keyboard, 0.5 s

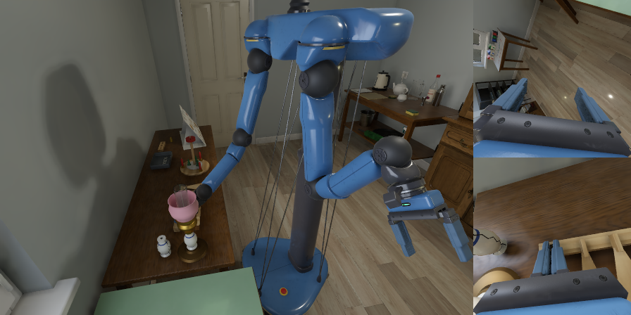R -336 852 860, -68 73 -6, -8 1 100, 7. L 396 439 327, 24 74 -63, -40 67 62, 94. Base. Camera 1668, -2 50 86, 100 5 0

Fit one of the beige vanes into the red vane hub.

R> r34 w13 e2 x7
